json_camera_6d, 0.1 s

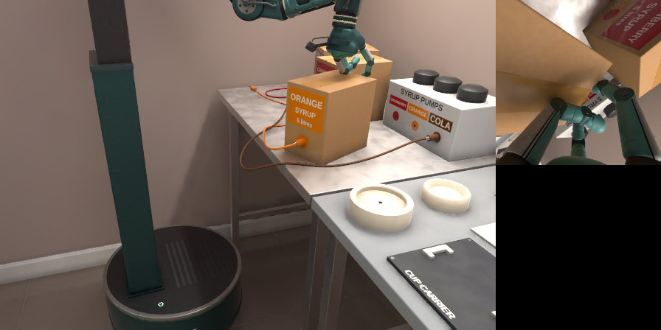R 295 -247 1100, 37 64 67, 66 -69 30, 37, tips 0 29 106, 22 13 153, -22 13 153. Base. Camera 1290, 0 -89 -45
{"arm": {"position": [0.295, -0.247, 1.100], "rotation": [-0.652, -0.338, 0.679, 0.665, -0.686, 0.296], "gripper": 0.037, "thumb": [0.000, 0.029, 0.106], "index": [0.022, 0.013, 0.153], "middle": [-0.022, 0.013, 0.153]}, "base": [0.000, 0.000, 0.000]}

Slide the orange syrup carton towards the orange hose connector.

{"arm": {"position": [0.278, -0.239, 1.086], "rotation": [-0.646, -0.344, 0.682, 0.673, -0.679, 0.295], "gripper": 0.022, "thumb": [0.000, 0.030, 0.106], "index": [0.007, 0.004, 0.146], "middle": [-0.014, 0.008, 0.149]}, "base": [0.000, 0.000, 0.000]}
